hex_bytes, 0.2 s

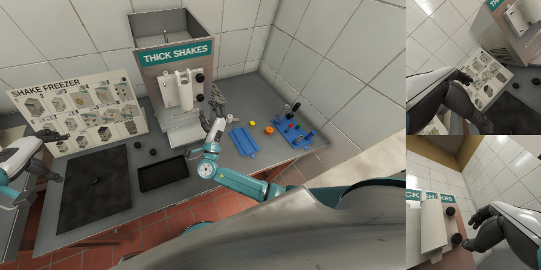R 17 409 403, -35 0 94, 72 -64 27, 35, tips 15 22 125, 24 72 126, 7 72 125. L -393 376 185, -6 95 31, 18 31 -93, 96, tips 15 12 123, 21 -106 124, 4 -106 125. Base. Camera 1344, 0 82 57, 100 0 0

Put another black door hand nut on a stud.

800800800800800800A208008008008008008008008008008008008008008008000008008008008008008008008008008076BA800
